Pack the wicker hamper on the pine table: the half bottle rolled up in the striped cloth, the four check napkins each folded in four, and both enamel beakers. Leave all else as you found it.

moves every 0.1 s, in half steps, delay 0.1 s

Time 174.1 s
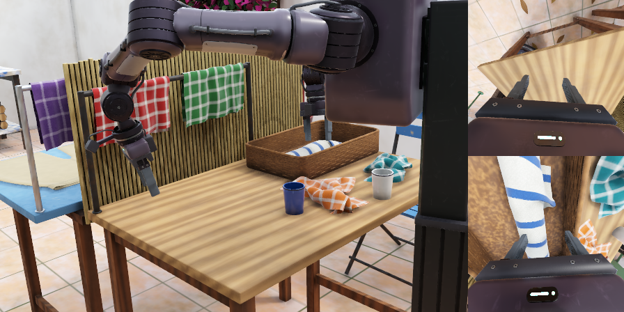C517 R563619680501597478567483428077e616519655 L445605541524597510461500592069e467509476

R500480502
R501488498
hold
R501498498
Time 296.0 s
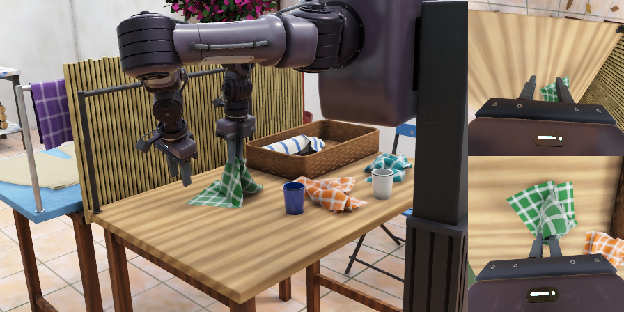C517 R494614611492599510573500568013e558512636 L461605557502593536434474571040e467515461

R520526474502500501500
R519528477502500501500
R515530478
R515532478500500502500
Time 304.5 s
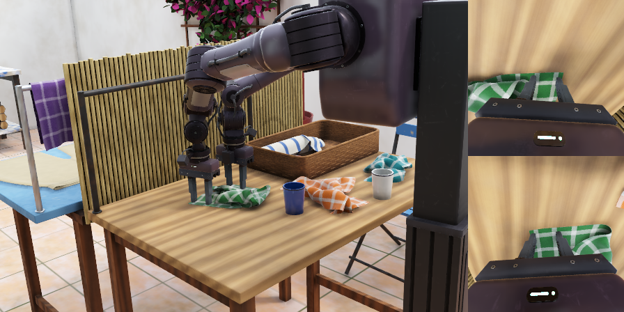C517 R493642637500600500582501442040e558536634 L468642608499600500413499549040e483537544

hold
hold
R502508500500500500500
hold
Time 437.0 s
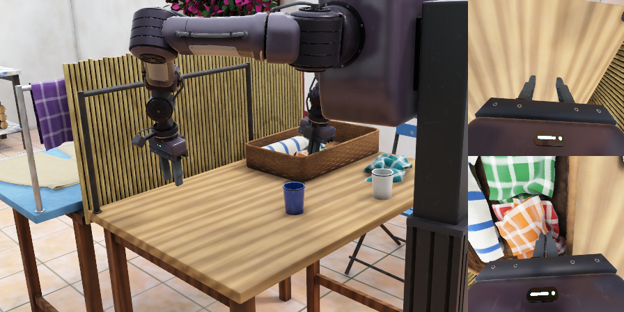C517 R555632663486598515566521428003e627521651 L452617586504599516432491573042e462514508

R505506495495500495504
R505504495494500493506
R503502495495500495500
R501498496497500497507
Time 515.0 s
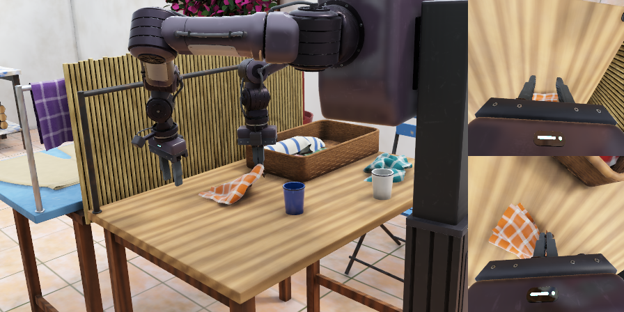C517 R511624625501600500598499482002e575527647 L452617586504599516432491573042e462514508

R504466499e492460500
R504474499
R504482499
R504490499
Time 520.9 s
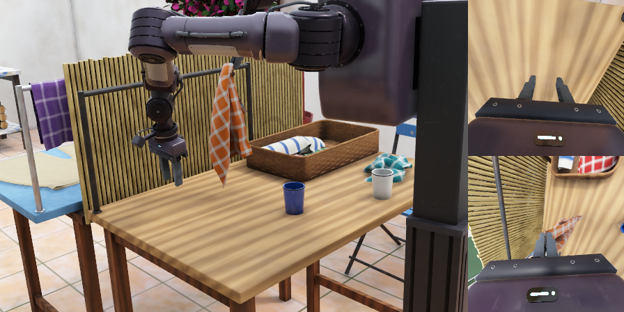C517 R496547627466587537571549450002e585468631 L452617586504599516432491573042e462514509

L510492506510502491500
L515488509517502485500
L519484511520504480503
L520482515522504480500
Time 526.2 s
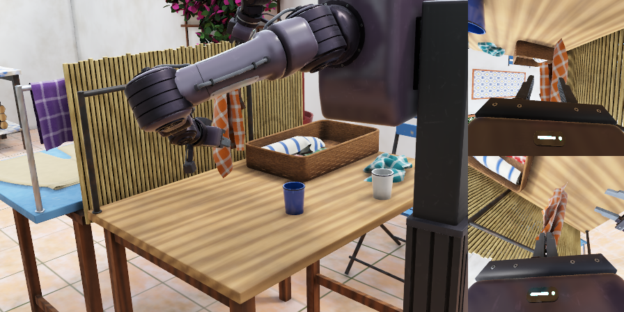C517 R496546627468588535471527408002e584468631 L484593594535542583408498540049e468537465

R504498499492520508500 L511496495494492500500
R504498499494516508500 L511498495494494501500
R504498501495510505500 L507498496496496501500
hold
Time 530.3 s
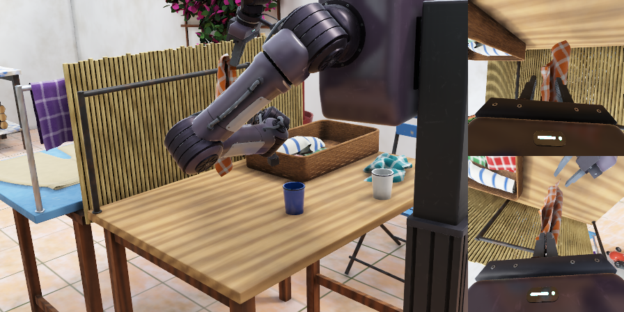C517 R496546627469588535454518413002e584470632 L500600619465543583408500462039e477566496

L492510525e504504517
L496508516
hold
hold
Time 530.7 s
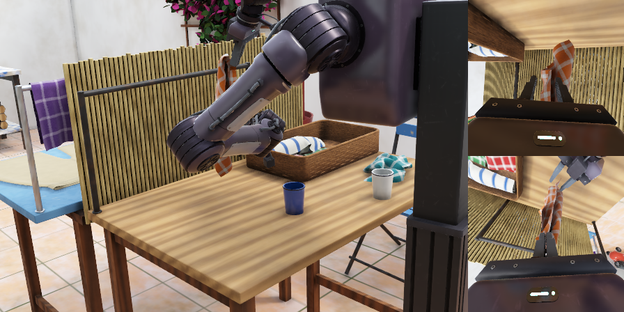C517 R496546627469588535454518413002e584470632 L498603624465543583408500462039e478567500

L501498498
hold
L502498500502500500481
hold
L501500498
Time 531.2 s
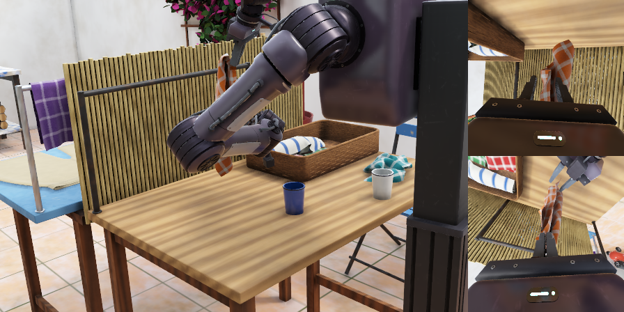C517 R496545627469588535454518413002e584470632 L498603624466542584408500462039e478567500

hold
hold
hold
L501498498500500500480
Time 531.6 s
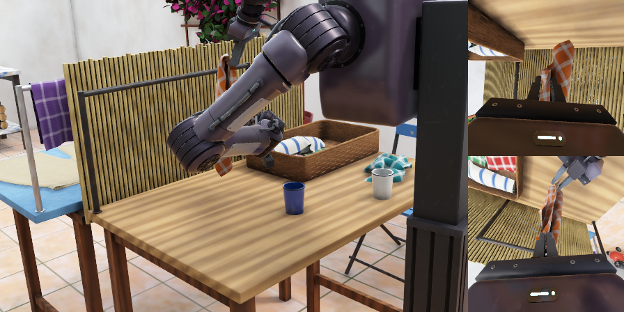C517 R496545627469588535454518413002e584470632 L498603624466542584408500462020e478567499

hold
hold
hold
hold
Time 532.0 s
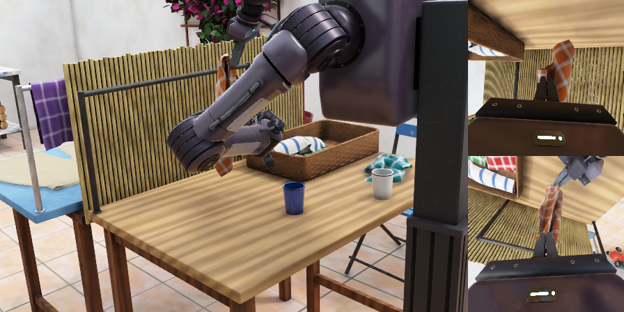C517 R496545627469588535454518413002e584470632 L498603624466542584408500462002e478567499

hold
hold
hold
hold
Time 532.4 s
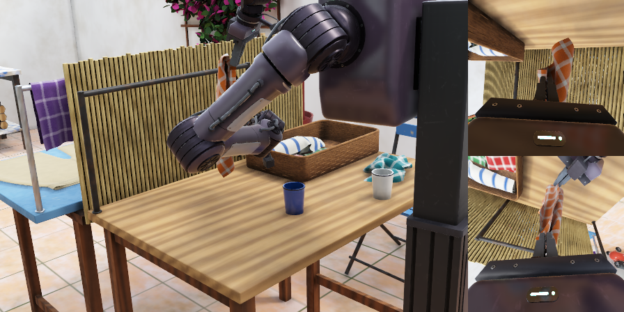C517 R496545627469588535454518413002e584470632 L498603624466542584408500462002e478567499

hold
L501498496498502500500
R504500499 L499496494498506500500
L496494491498508500500
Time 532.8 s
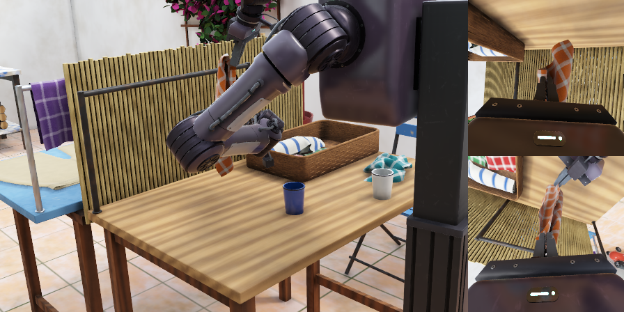C517 R496546627469588535454518413002e584470632 L498602624467543584407500463002e478567499

R502502500498500500500 L498494490498510500500
L498496490498510500500
R504500499 L498496490498510500500
R504500499 L496494491498508500500
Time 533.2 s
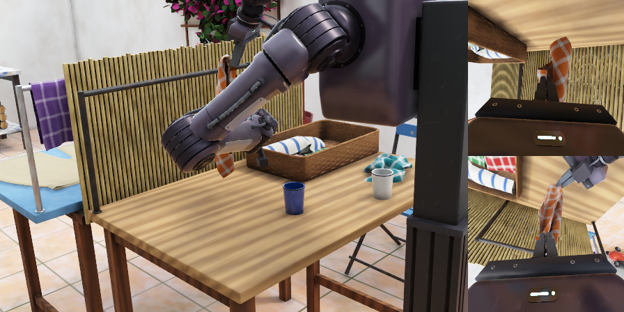C517 R496546628468589534454517413002e585470633 L496602622472544585405499470002e476565495

R504500499 L498496492498508499500
R504500499 L498496492496510499500
R504500499 L498494490496510501500
R504502501 L496494491498508500500
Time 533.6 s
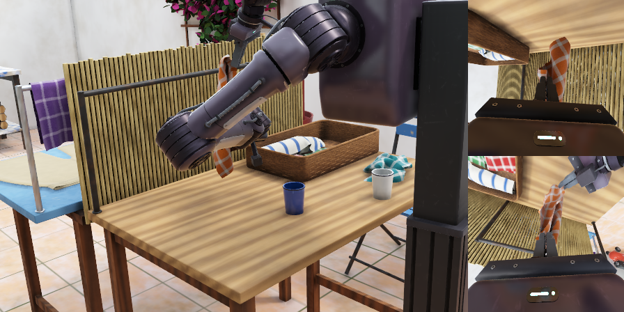C517 R497546628468589534454517413002e585470633 L495601620478547586403499476002e474563491

R502502501498502499500 L496496491498508499500
R502500500 L498496490498510499500
R504500499 L498494492498510500500
L498494490498508500500
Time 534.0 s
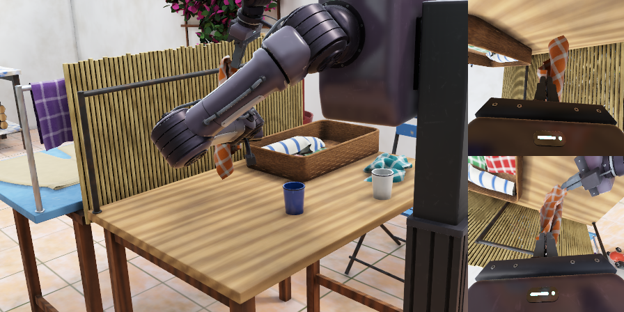C517 R497547628469589533453516413002e585471633 L494600619484548586401499483002e473560487

R504500499 L498496490498508500500
R504500499 L498496490498510500500
R504500501 L496496491498510499500
R502500501 L496496493496508499500
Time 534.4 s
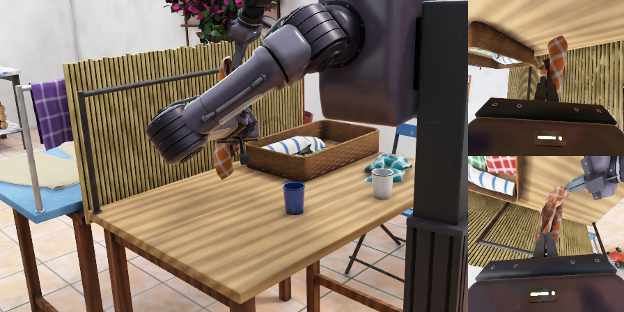C517 R497547628469589533453516413002e585471634 L493599617490549586401498490002e471558485

R502502501498500500500 L498496492496508501500
L498494490498510500500
R506500499 L498494490498510500500
R506500499500502498500 L498494490498508500500
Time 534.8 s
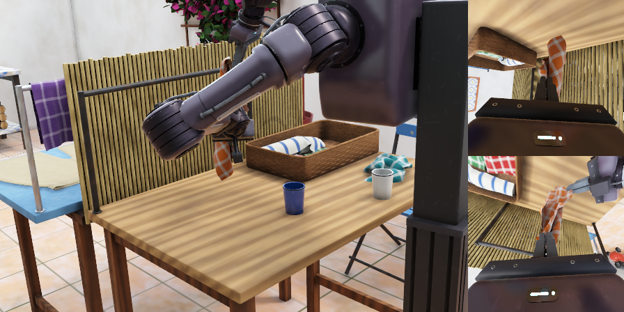C517 R498548629469590532453515413002e586471634 L492599615496551586400498497002e470555483

L498496490498508500500
R502500500 L498496490498510499500
R504502501 L498496490498510499500
L496496491498508500500
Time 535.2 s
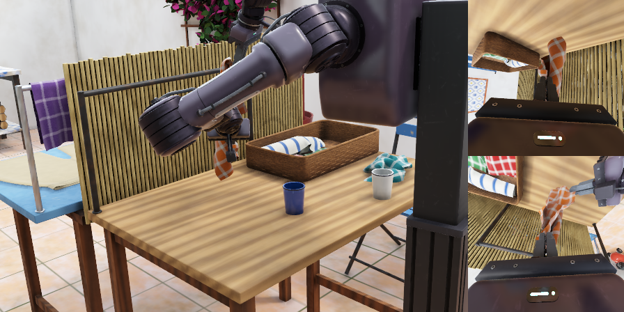C517 R498548629470590532453516413002e585471634 L491598613502553585400499503002e469552481

R504500501498500500500 L496494493496508501500
R504500499e500498498 L498494492496508501500
R504502499 L498494490498508500500
L496494491498508500500
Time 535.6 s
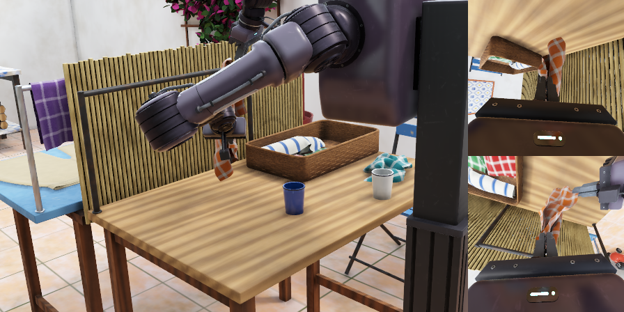C517 R498549629470590531453515413002e586471634 L490597611507555583400499509002e468550480

R504500501 L496496491496510501500
L498496492496510501500
R504502501498502500500 L498496492498508500500
R504502501 L496494493498508500500
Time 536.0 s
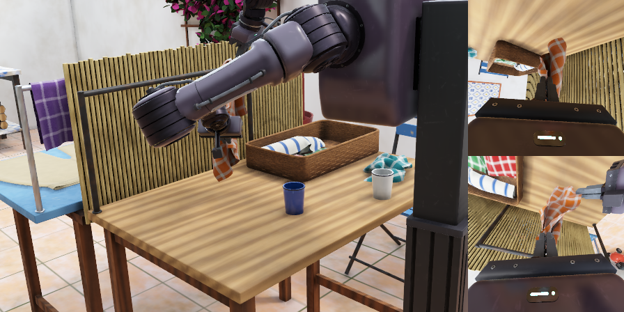C517 R498549629470590531453515413002e586471634 L489596610512557581401498516002e467548479

R504502501 L496492493497508503500
L496492493497506503500
R504502499 L494492493496506501500
R504502501500502498500 L494494493497508503500
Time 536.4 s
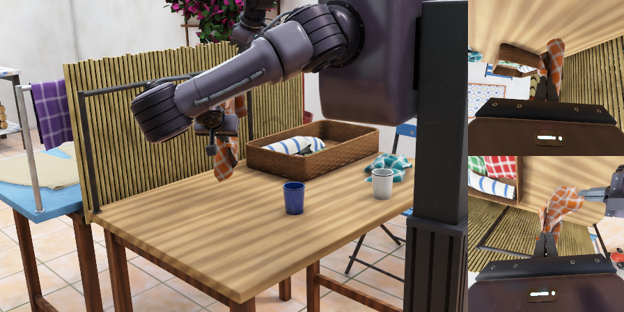C517 R499550630471590531452514413002e587472635 L487595608516559579402498521002e466546478

R504502501 L497494495497508503500
R504502501498500500500 L497494495497506503500
R506504500 L495490495497506503500
L495492495495506503500
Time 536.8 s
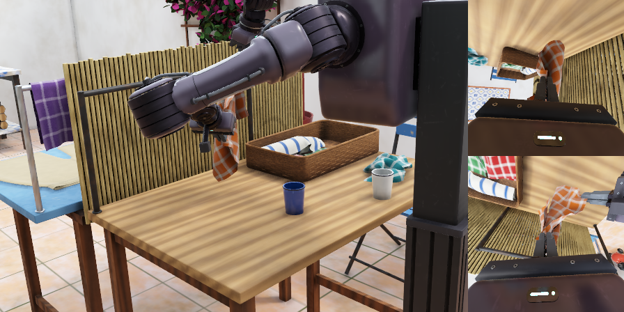C517 R499551630471591530452513414002e587472635 L486594607519561577404496527002e465544479

R504502501500502500500 L497492495495506503500e492484510
R504502501 L495492497497506503500
R504504501 L495492495497506503500
R504504501 L495492495497508505500
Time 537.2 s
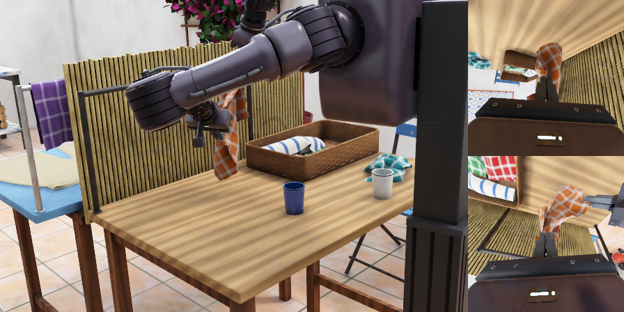C517 R500552630472591530451513414002e587473636 L484592606521564574405495531002e464541480

R504502501498502500500 L495492495495506505500
R504502501 L497492497495506503500
R504502501 L495492495497506503500
R504504501 L493492496497506505500
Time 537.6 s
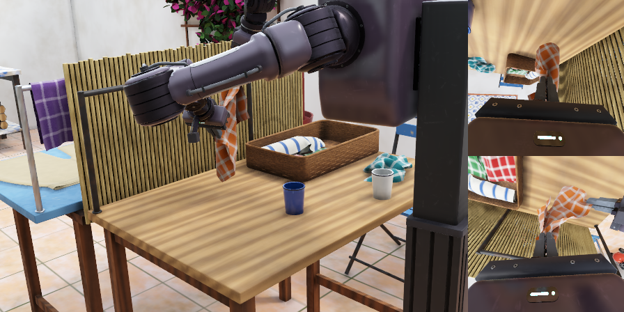C517 R500553631472591530450513414002e587473636 L483591605523567571407493536002e463539481

R504504501 L495492495497506505500
R506502500500502500500 L497494495497506503500
R506502500 L495492495495506503500
R504502501498500500500 L495492495495506503500
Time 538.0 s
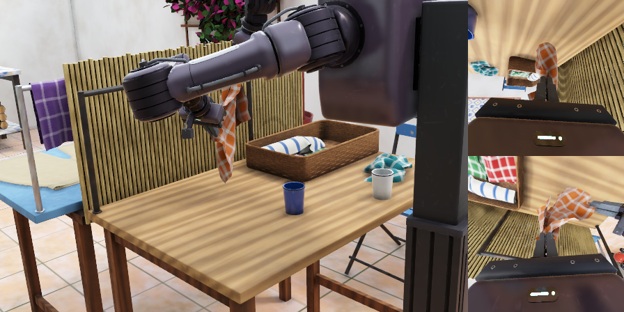C517 R501553631472591530449513415002e587474637 L481589604524569568409492540002e463537482

R504502501 L495492497497506505500
R504502501500502500500 L495492497497506505500
R504502501500502500500 L495492495497506503500
R504502499 L494492493497506503500
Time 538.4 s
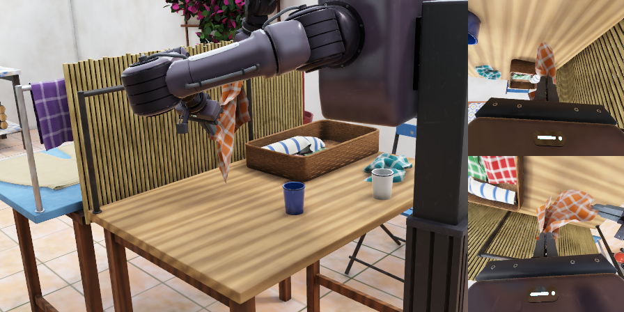C517 R501554632472591530449512415002e587474637 L479588604525572565411490545002e462535484

R504504499 L495492495497506505500
R504504501498502500500 L495492495495506505500
R505502503 L495492495495506503500
R504502501 L495492497497506503500
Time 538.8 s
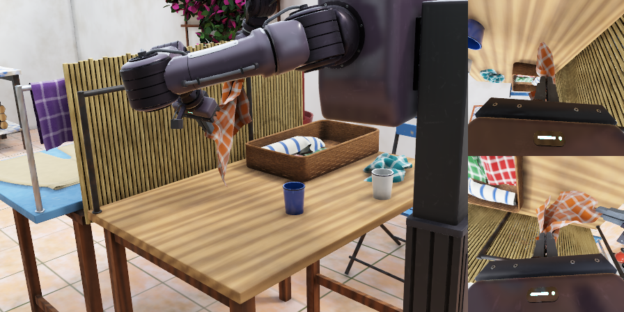C517 R501555632473592529448511415002e588475638 L477586603525575561414489549002e461533485

R504502501 L495492495497506503500
R504502501 L495492495497506505500
R506502499500502498500 L495490495497506505500
R506504499 L497492495495506503500
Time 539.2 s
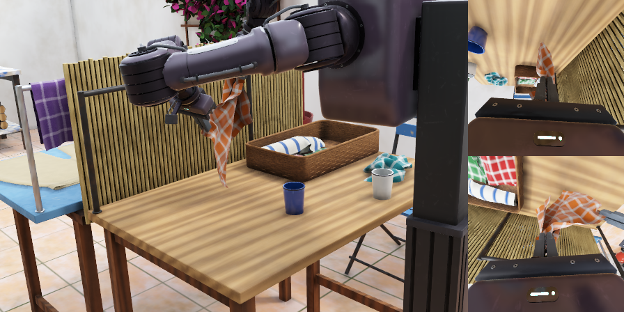C517 R502556633473592529448511415002e588475638 L476585602526577558416488554002e461531487

R504504501498500500500 L495492495495506503500
L493492496497506505500
R504502501500502500500 L495492495497506505500
R504502501500502500500 L497492495497506503500
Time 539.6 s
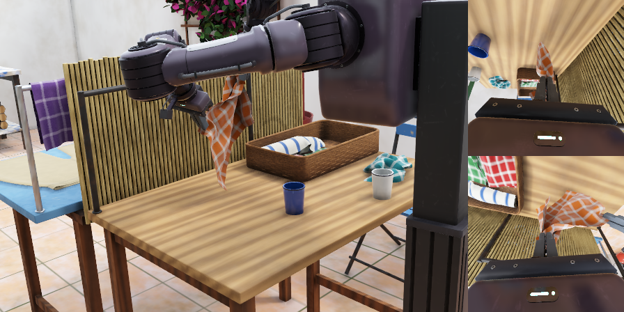C517 R502557633473592528448511416002e588476639 L474583601526580555419487558002e461529489

R504502499 L495492495497506503500
R504502499 L495492495495506503500
R504502501498502500500 L495492495495506505500
R505504503 L495492495497506505500
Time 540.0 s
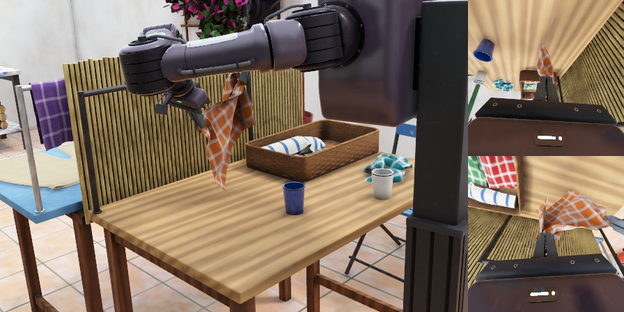C517 R503558633474592528447510416002e588476639 L472582600527582551422487562002e460526491

L495492495497506503500
R504502501 L495490495497506503500
R504502501 L495490495497506503500
R504502501500502500500 L495492495497506505500
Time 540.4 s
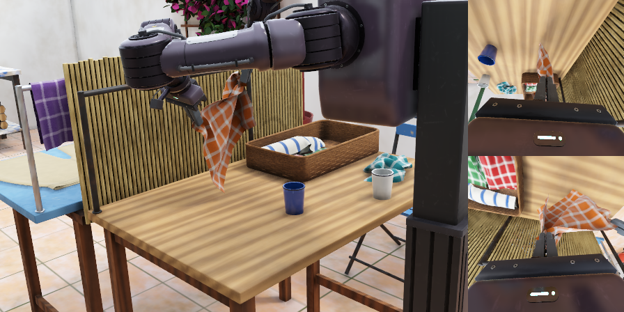C517 R503559634474593528446510416002e589477639 L470580599527584547426487566002e460524492

R504502501 L497494497497504505500
L499496496
hold
hold
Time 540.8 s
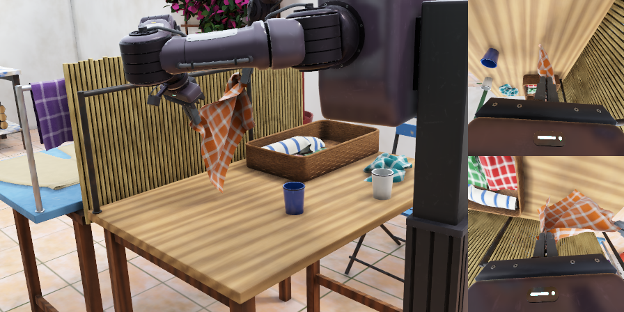C517 R503560634474593528446510417002e589477640 L469579599526585545427486567002e460523494

hold
hold
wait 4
L502498500
R501504498499494502500e503500503 L502494501499500502500
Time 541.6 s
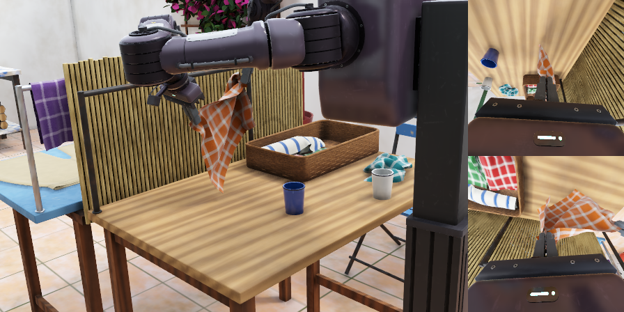C517 R503559634474593528446510417002e589477640 L469579599526585545427486567002e460523493

R501512498495486503500 L502488501499500504500
R502520500493480506500 L503480503500500508500
R502528500491472506500 L505474503499500513500
R501530498489468507500 L505470505498500515500
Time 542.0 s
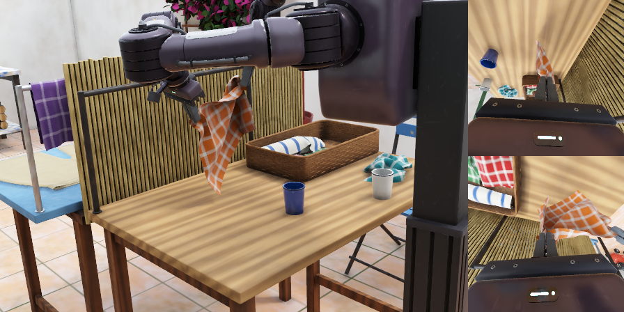C517 R503562634470593522454506412002e592479642 L469577599523586545428484567002e460521494

R500530498490468509500 L503470505498502515500
R500530498490470509500 L503472503497502513500e499466513
R501528496490468509500 L503472503499500513500e503456514
R501528496490468509500 L501470504499500513500e503464514
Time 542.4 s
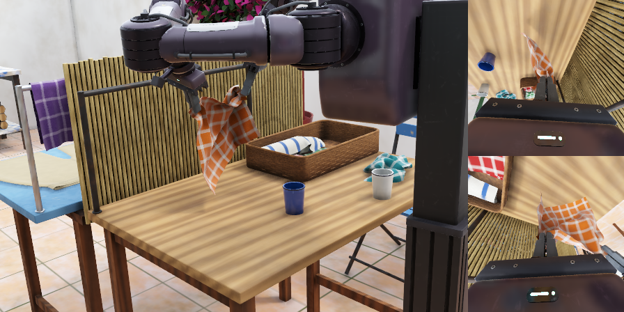C517 R503569634461592507476497403002e600487647 L469571601514589544430477568002e460515497

R501530498489468507500 L502470501497500513500e504468515
R501530498490468509500 L502470501498500515500e506462515
R501530496490470509500 L501470504500500515500e507462513
R500528494490470509500 L503470503499500513500e508466514
